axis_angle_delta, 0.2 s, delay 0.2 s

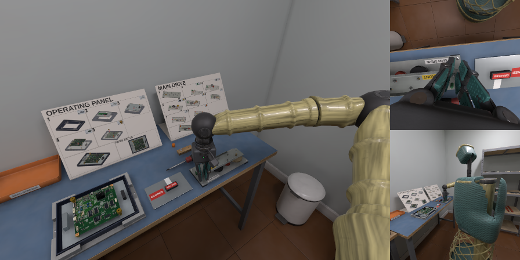R 567 -217 55, 0 0 -100, 17 99 0, 13. Base. Head -20 35. Camera 133 -31 605, 77 -27 -58, -33 -94 0

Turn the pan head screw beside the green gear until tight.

position: 0.2 -1.0 0.0; rotation: 0.00 0.00 1.00 41.9
base: 0.0 0.0 0.0
